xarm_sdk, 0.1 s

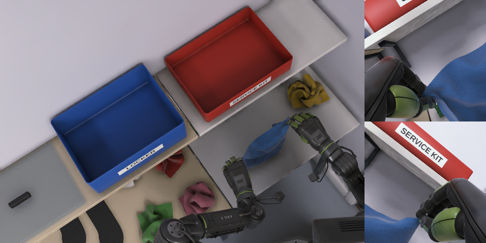R 462 -204 291, 77 7 -63, 63 6 77, 0, tips 15 50 120, 22 56 125, 4 51 123, -12 50 121, -28 52 110. L 467 11 235, 55 -26 -79, -78 15 -60, 0, tips 16 -41 126, 17 -53 126, 4 -47 125, -12 -47 122, -27 -49 110. Base. Camera 51 321 1932, 36 -13 -92, -55 -83 -10
right.set_servo_cartesian([461.9, -203.7, 290.9, 129.3, 0.4, 95.4])
right.set_gripper_position(0)
right.move_thumb(14.9, 50.2, 120.4)
right.move_index(22.0, 55.8, 125.4)
right.move_middle(4.0, 51.0, 123.0)
right.move_ring(-12.3, 50.1, 121.4)
right.move_little(-27.8, 52.0, 109.5)
left.set_servo_cartesian([467.1, 11.5, 235.4, -142.7, -7.0, -106.3])
left.set_gripper_position(0)
left.move_thumb(16.1, -41.0, 125.5)
left.move_index(16.7, -52.9, 125.7)
left.move_middle(4.3, -46.9, 125.1)
left.move_ring(-12.3, -46.9, 121.6)
left.move_little(-27.1, -49.3, 109.6)
base.move(0.0, 0.0, 0.0)

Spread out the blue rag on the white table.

right.set_servo_cartesian([461.7, -206.1, 285.7, 130.3, 0.2, 93.4])
right.move_thumb(17.7, 65.4, 111.7)
right.move_index(20.0, 40.6, 118.8)
right.move_middle(4.6, 48.1, 121.6)
right.move_ring(-12.3, 50.7, 121.4)
right.move_little(-27.7, 52.0, 109.5)
left.set_servo_cartesian([465.6, 14.9, 246.9, -139.2, -4.4, -101.7])
left.move_thumb(18.2, -73.0, 110.2)
left.move_index(19.7, -35.1, 118.1)
left.move_middle(5.3, -39.4, 120.5)
left.move_little(-27.5, -49.8, 109.5)
